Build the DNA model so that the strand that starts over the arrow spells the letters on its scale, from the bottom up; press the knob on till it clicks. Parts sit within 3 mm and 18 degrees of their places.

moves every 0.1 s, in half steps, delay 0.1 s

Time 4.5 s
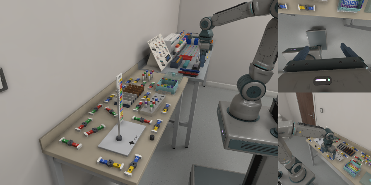C527 R592597544500600500522500598110e653511488

hold
R500506500
R500518500e500518500
R500532500e500536500
R500538500e503544499
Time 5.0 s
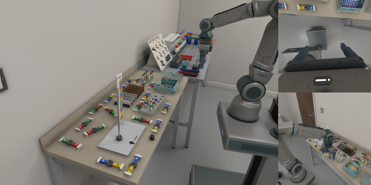C527 R592599544500600499522501598110e653512488

R500530500e502532501
Re500516500
hold
hold
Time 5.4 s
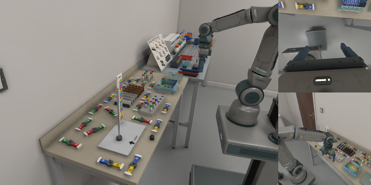C527 R592604544500600499522500598110e653519488

hold
hold
R504496512500500500460
R509494529500500500460
R521508556500500500460
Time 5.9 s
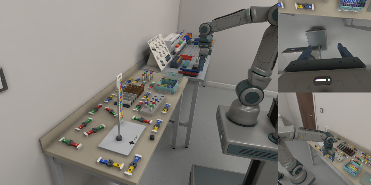C527 R592604546500600500522500598074e653518488

R535528577500500500460
R549544585500500500478
R557552581502502501500
R563556575502512505500
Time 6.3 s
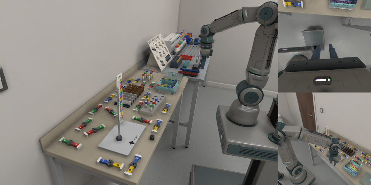C527 R600610561500600499522501598028e643518491

R568556568504524512500
R573556563507532517500
R579552559509536518500
R583552554509538516500
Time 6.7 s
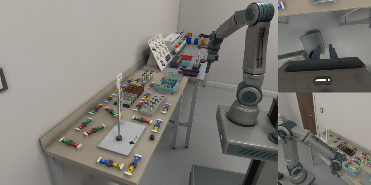C527 R615622575490600503539501592028e632519497

R586548551511540517500
R591544548513540517500
R593540549514538515500
R594532551513534513500
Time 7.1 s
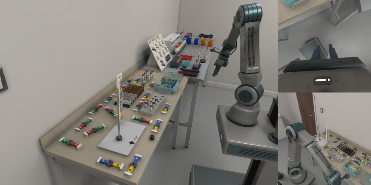C527 R634632585481597515564501577028e626521508

R589524550511530510500
R569512540508520507500
R543504528505512504500
R520502515
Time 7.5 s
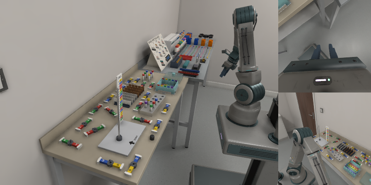C527 R650636595478594525577501564028e627525520

hold
R500500500
hold
hold
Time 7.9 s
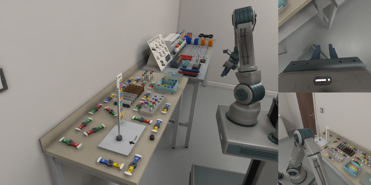C527 R652636596478594526578500563028e628526523

B500500504
B500500512
B500500522
R498500499 B500500531
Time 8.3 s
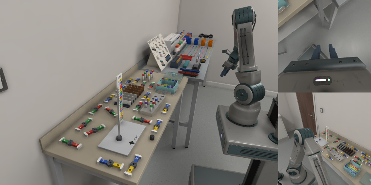C527 R650636596478594526577500564028e627526522

B500500538
B500500545
B500500552
R498500499 B500500559
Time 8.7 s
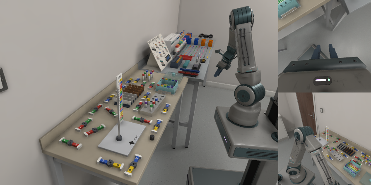C527 R636636594475594523569500573028e623526519

B500500566
B500500571
B500500576
B500500579
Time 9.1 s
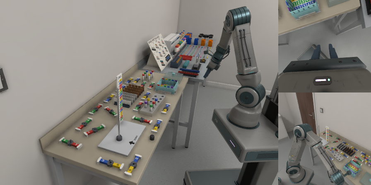C527 R614636589471594518553500585028e617526512

B500500583
B500500585
B500500586
B500500586
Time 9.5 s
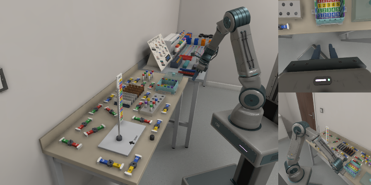C527 R590636576468594510531500595028e610526503

B500500586
B500500585
B500500583
B500500579
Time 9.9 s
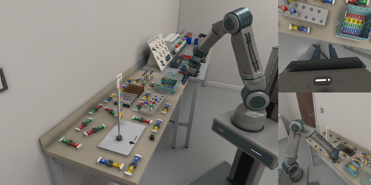C527 R569636557466594502507500600028e607526491

B500500575
B500500570
B500500564
B500500558
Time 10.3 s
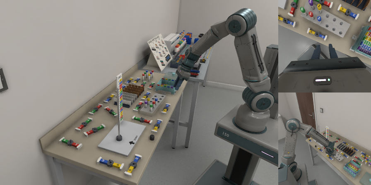C527 R555636537467594495486500599028e606526480

B500500551
B500500544
B500500536
B500500527
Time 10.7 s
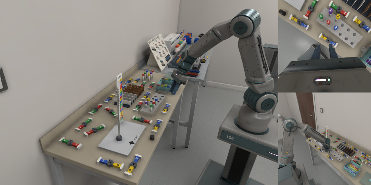C527 R548636522468594490471500596028e607526472

B500500519
R501500503 B500500510
B502500504
B510500504
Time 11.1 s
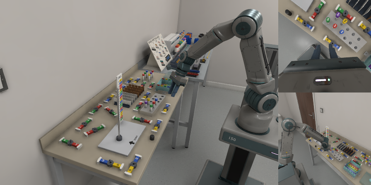C527 R546636516468594489467500594028e607526469

B523500508
B536500514
B546501519
B555501523
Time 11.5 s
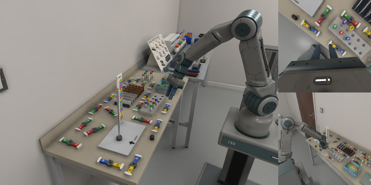C527 R539636505468594487464500593028e603526462

B561501525
R499500497 B565502525
B566502527
B565502525
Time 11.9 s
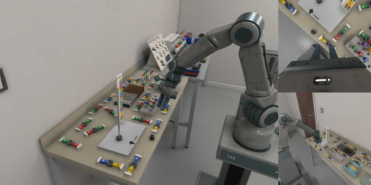C527 R525636473470594485457500590028e592526436

B561501521
B554501520
B545501518
R501498503 B535501514
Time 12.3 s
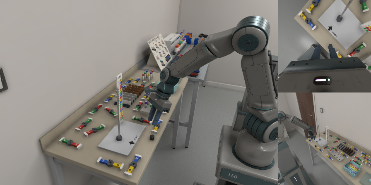C527 R513636443471594483451500587028e582526410

B523500508
hold
hold
hold
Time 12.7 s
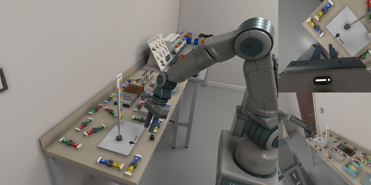C527 R510636433471594483450500586028e579526399

hold
hold
hold
R504492512
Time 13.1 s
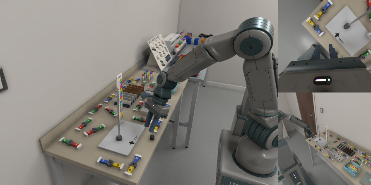C527 R510636434471594483450500586028e579526399

R509482529500502500500
R515480562496512499500
R516484588494526498500
R512492606493534496500
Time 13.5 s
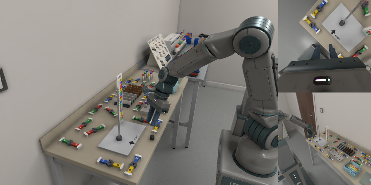C527 R512633443470594483455502589028e579526401

R507496610493538496500
R495500613491542497500
R487504612490544499500e434540539
R477508610490544499500e430548544
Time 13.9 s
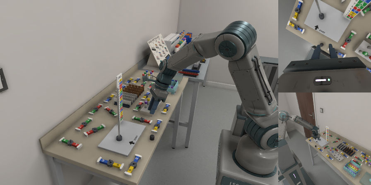C527 R513632466468594486483509598028e570530408

R466510605489544501500e433552549
R453512600489546501500
R444516595490548503500
R432520587490546503500
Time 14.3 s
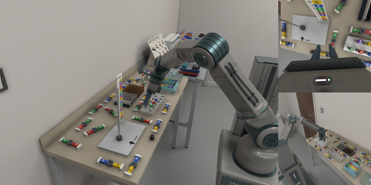C527 R505635488465593490516517597028e556541419

R424522580490546505500
R415526570490546505500
R410530560492544506500
R405536548494542506500e456578529
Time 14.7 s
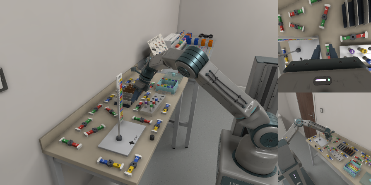C527 R489640505460591495546525585028e545555430

R403544536494542506500
R406554523494538506500
R418560512496532507500
R442554501498520506500
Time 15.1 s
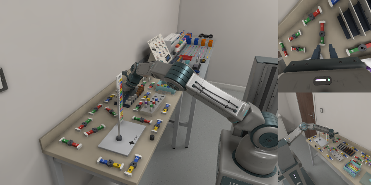C527 R470650513456590502567531567028e537572436

R468538493501510504500
R487518494
hold
hold
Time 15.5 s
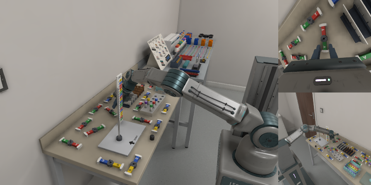C527 R464657512455589505571532562028e534579437

hold
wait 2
R496512499
R492524497
R491538495
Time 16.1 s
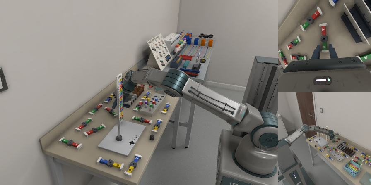C527 R463659512455589505571532562028e534580437

R490540492500502500500
R492532493
R496518494
R499506497
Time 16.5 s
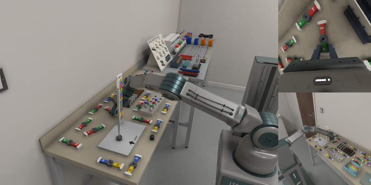C527 R461666511455589506572532562028e532584437

hold
R501504498500500500472
hold
hold
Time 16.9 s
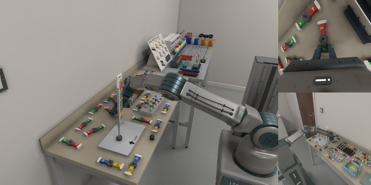C527 R461666511455589506572532562016e532584437

hold
R500502500
R503490503e500498500
R511470506e503486499
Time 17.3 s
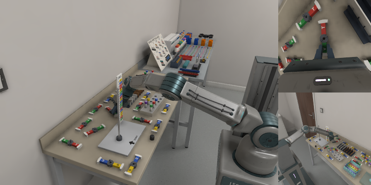C527 R461666511455589506572532562014e532584437

R531440509e510460495
R554420510e521436488
R573416504e528422480
R582422496e532420475
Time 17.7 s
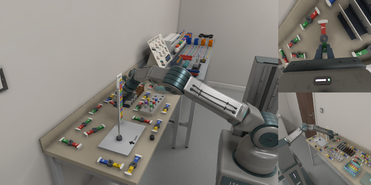C527 R469653512454589506572532562014e535576435

R587426488e538418471
R588428484e543420468
R587428475e546424465
R583428467e550426460
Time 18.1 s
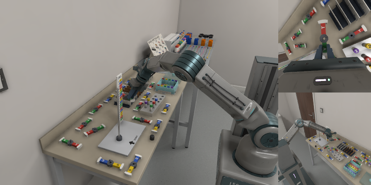C527 R487637509454589506571533562014e543559429

R578426459e554428455
R571424453e559430451
R560424442e564432444
R547422431499498497500e568438439
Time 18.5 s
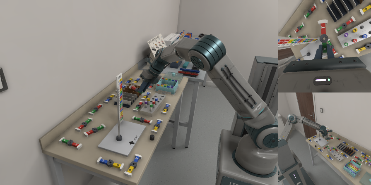C527 R503622500454589506571533562014e554543419

R529422421502492494500e569446435
R514424416507486492500e564456435
R494430413510480489500
R477436412513474487500
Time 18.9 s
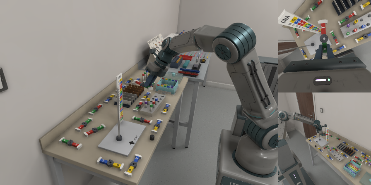C527 R508606484457590506568528568014e568531405

R462442413515472488500
R451446414515472488500e512500451
R442452417517472489500e495510454
R432460420517472489500e485516459
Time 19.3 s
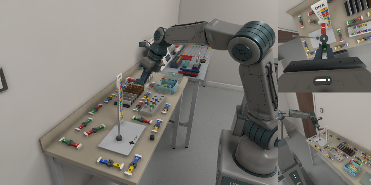C527 R500594466464593507555515582014e575528394

R427468424516474491500e476520466
R427476430515476494500e470522471
R442490448510484497500
R462500468505490498500
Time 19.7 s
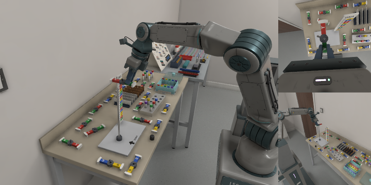C527 R484588451469594512539502592014e570532387

R481502487
hold
hold
R502500501
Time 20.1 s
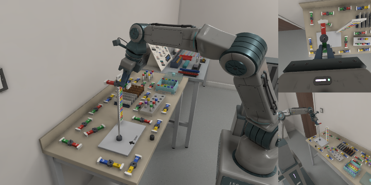C527 R481588448469594512537500593014e567535385

hold
hold
R500504500494500504500
R500508500487498506500
R501514503488498504500
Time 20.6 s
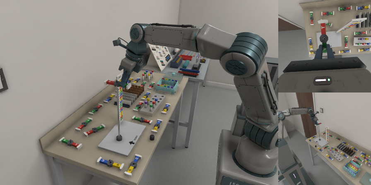C527 R481589448468594511537502593014e568534386

R499518502490498503500
R499526497
R500534500
R500558500
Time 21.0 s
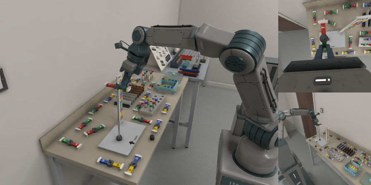C527 R481592448466594504535509593014e568533389

R500582500e482514490
R500596500
R501600498
R500604500
